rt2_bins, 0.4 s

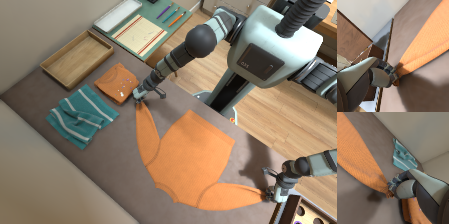R 467 -361 813, 1 -2 -100, 85 -53 2, 0, tips 14 46 99, 19 50 106, 3 45 104, -10 42 102. L 449 401 793, 0 0 -100, -78 -63 0, 0, tips 15 -42 101, 18 -52 106, 4 -45 103, -10 -44 102. Base. Camera 711 -55 1616, -33 -18 -93, -61 79 7

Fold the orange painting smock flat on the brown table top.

0 124 149 170 118 128 160 255 128 128 128 128 128 128 128 128 128 128 128 128 128 128 128 128 128 128 255 128 128 128 128 128 128 128 128 128 128 128 128 128 128 128
